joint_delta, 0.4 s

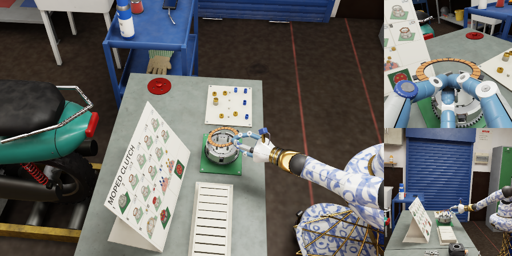R joints -52 67 -63 129 -145 31 -14, 570 -187 158, 68 -70 -23, -69 -48 -54, 1, tips 0 -7 146, 6 3 146, -9 5 146. Torso joints 506. Base. Camera 835 617 1212, -9 -64 -76, -99 15 -1

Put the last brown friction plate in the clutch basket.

R535588539500527588515499t500509495i487497493m514490490 B500500500
